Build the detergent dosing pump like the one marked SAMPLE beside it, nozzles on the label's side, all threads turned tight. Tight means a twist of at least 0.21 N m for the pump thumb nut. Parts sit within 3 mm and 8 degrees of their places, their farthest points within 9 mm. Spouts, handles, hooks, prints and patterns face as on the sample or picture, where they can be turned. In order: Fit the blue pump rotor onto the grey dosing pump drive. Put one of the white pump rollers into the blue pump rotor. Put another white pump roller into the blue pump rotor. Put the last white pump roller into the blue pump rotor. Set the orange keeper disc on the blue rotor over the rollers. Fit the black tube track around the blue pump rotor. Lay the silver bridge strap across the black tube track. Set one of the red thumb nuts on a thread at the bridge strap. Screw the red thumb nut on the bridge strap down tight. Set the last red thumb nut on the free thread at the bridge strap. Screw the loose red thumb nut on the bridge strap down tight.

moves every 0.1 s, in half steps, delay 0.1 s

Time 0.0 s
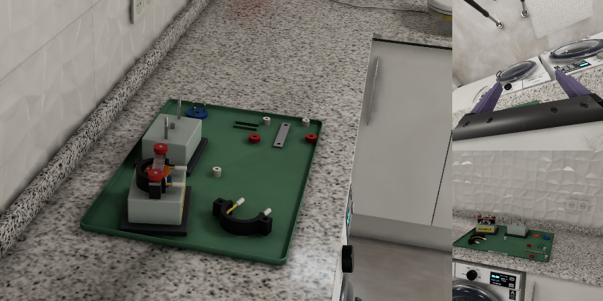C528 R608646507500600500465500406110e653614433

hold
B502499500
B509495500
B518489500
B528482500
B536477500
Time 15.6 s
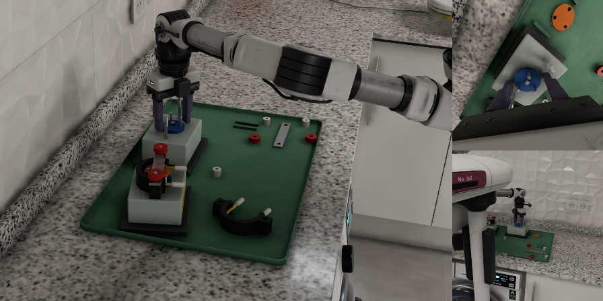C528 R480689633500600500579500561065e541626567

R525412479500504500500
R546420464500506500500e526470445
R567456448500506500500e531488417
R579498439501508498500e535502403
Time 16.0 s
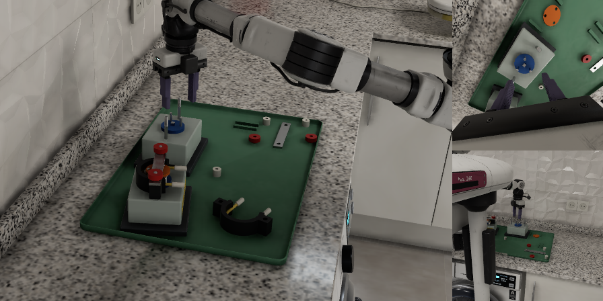C528 R485673629500600500581500559051e545618562

R579540439501508498500e531530402
R570560445499508498500e526544414
R551570461500506500500
R534568474500504500500
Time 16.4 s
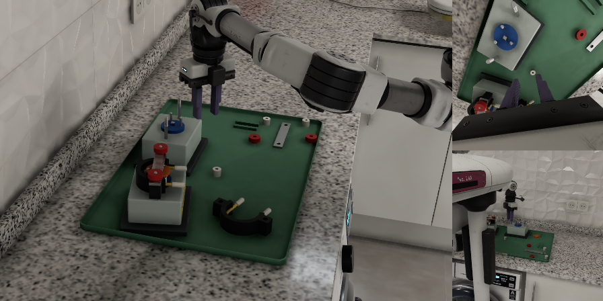C528 R500677617500600501584500554034e551622543

R522568483
R516570489499502498500
R509570493
R505568496
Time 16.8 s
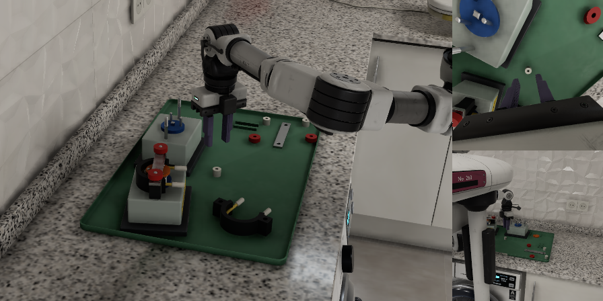C528 R505691613500600501585500553034e553628536

R501554498
R502540501
R500520500
R500508500
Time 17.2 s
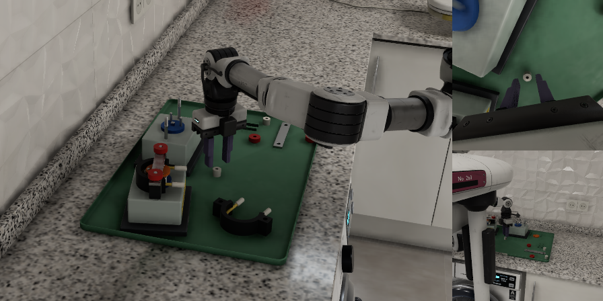C528 R505702612500600500585500552034e552634536

R500500500
hold
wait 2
R499510498
R499518498
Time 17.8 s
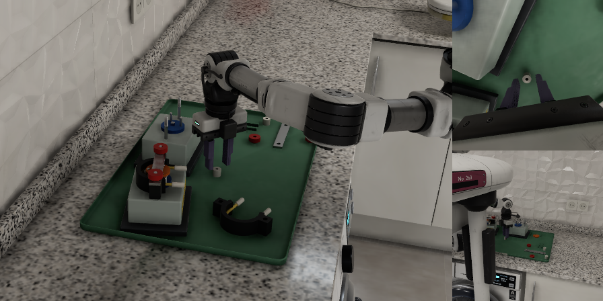C528 R506703612500600500585500552034e552634536

R499524498
R500522500
R500514500
R500506500
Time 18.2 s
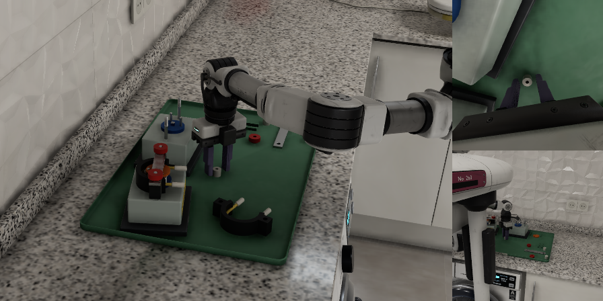C528 R505707612500600500585500552034e552636536

hold
R500500500500500500467
hold
hold
hold
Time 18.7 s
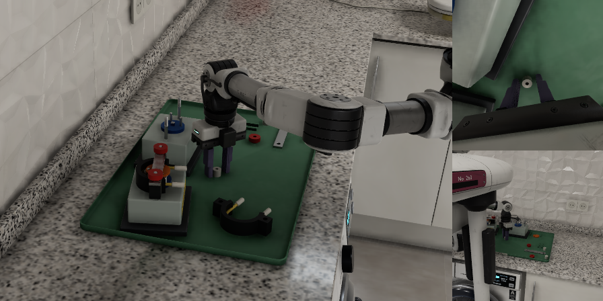C528 R505708612500600500585500552033e552636536

hold
hold
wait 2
R500488500
R498472501
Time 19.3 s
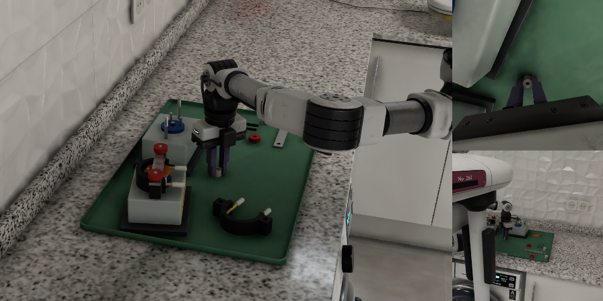C528 R505708612500600500585500552018e552636536

R496442501
R491420507
R481404516
R469402529500502500500
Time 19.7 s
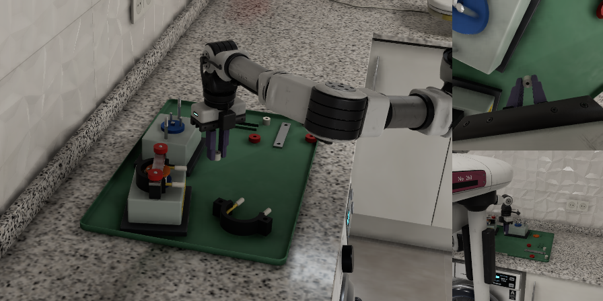C528 R504695613500600501585500552018e552631536

R450416545500504500500
R435440559500506500500
R424468569500506500500
R420490572500506500500
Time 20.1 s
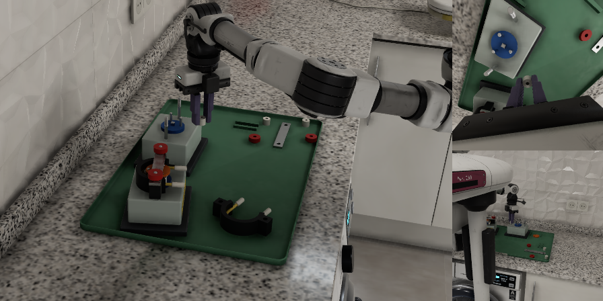C528 R494680623501600501587499550018e548625547

R429502565
R442504553499504502500
R458504536
R473508522
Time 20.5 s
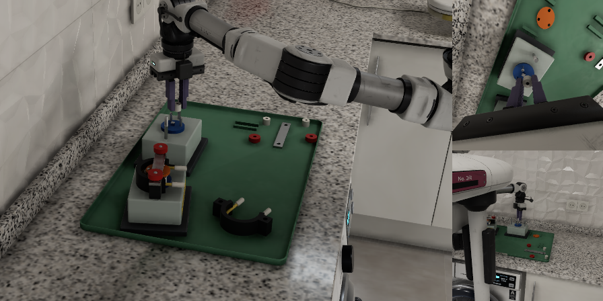C528 R481679635501600501588499547018e541627566

R486508510
hold
hold
hold
hold
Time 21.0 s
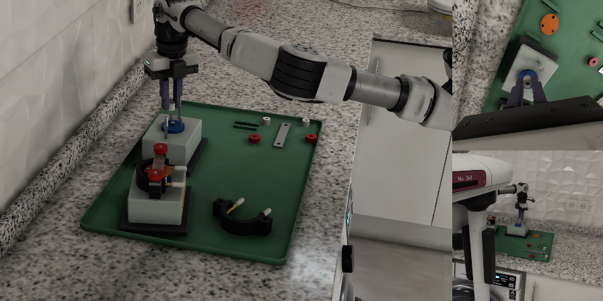C528 R478681637500600500588500547018e540628571

R500502500
R500504500
R500506500
R500508500
R500508500
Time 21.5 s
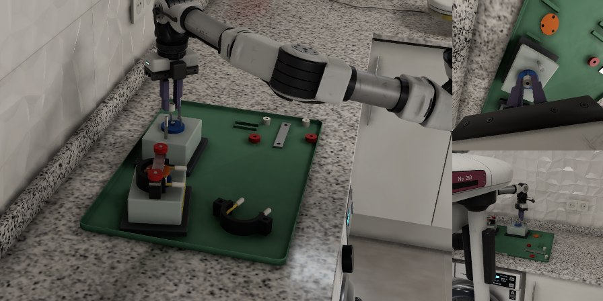C528 R478681637500600501588500547018e540629571

R502510499
R502510499
R499512498
R499512498
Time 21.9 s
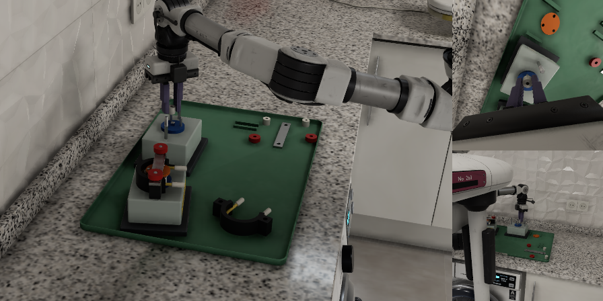C528 R478683637500600501588500547018e539630570

R500512500
R500510500
R500510500
R500512500
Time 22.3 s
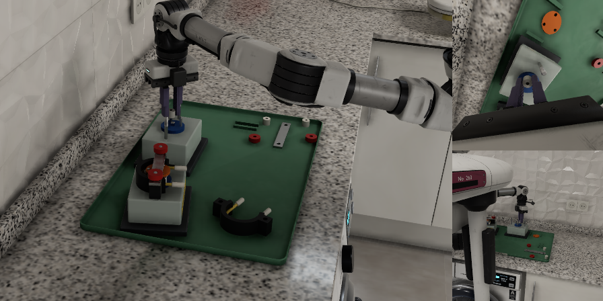C528 R478685637500600500588500547018e539631570

R500512500
R500512500
R500510500
R500508500
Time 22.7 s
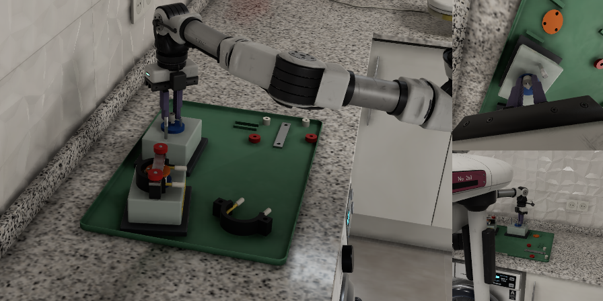C528 R478688637500600500588500547018e539632570

R500504500
hold
hold
R500502500500500500510
R500502500500500500509
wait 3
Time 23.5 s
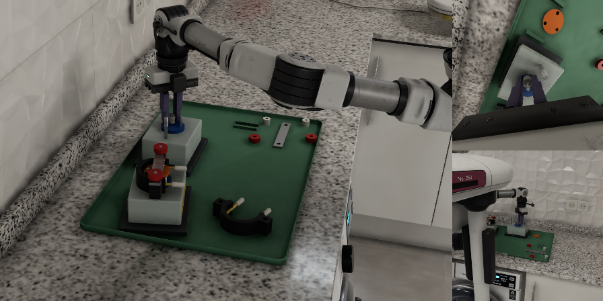C528 R478688637500600501588500547018e539632570

hold
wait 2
R500488500
R501472502
R505446505500506500500
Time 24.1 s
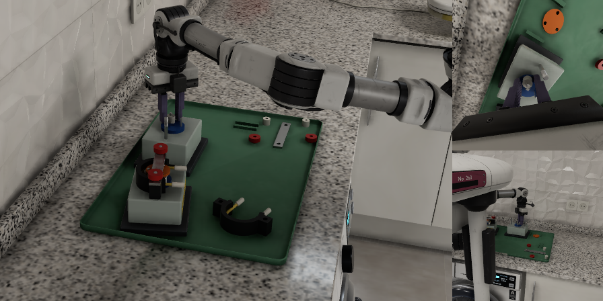C528 R478688637500600501588500547027e539632570

R516426512500512500506
R538420525500526500500
R559428542500542500500
R577452553500556500500
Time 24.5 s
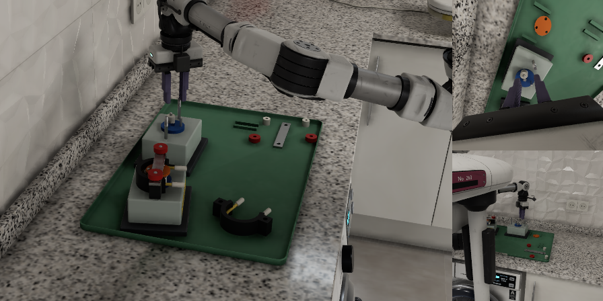C528 R482675639500600501592500539032e540626571

R585474561500562500500
R590494564500566500500
R593506566499566498500
R593518566499566498500
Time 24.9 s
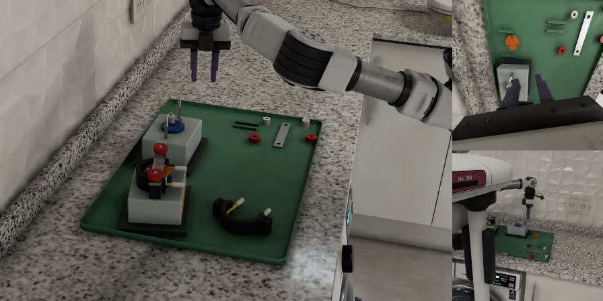C528 R498668651499600501600501498033e541622572

R590524564499566498500
R588530563500564500500
R585536559502562499500
R577546553502554499500
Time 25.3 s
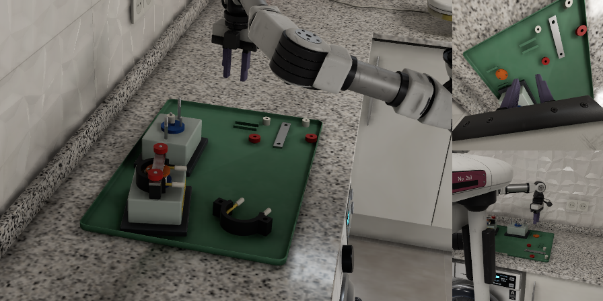C528 R517673664500600500589500454033e540624577

R567552546499548498500
R554554537500538500500
R542554530500530500500
R533556520500522500500
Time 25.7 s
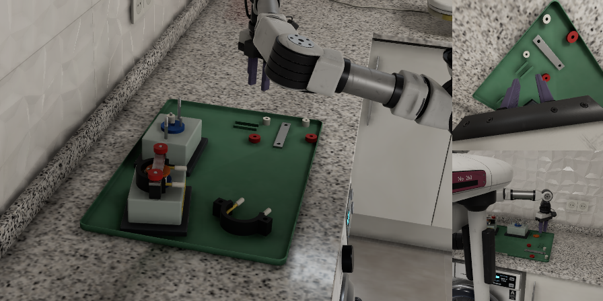C528 R530683674500600500568501426033e538629584

R525560516499518498500
R518564512502512499500
R510566508502506499500
R505554503500502500500
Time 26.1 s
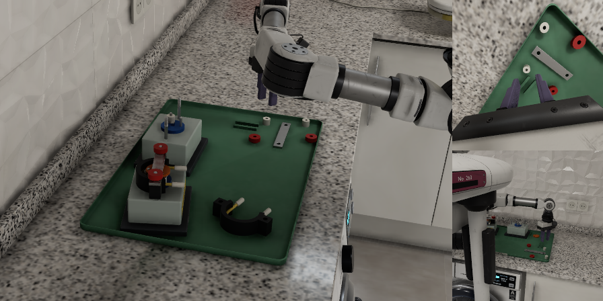C528 R536695677500600500557500418033e537635587

R500538500
R500518500
R500506500
hold
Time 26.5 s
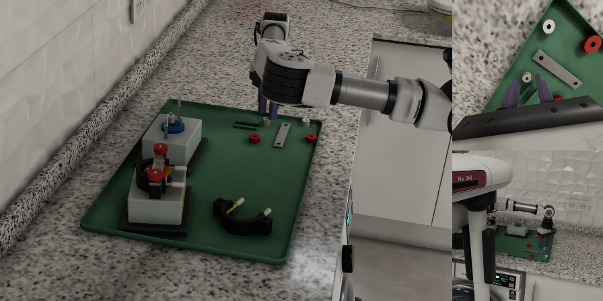C528 R536703678500600500557500418033e537639588

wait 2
R500510500
R499518502
R499526502
R499522502
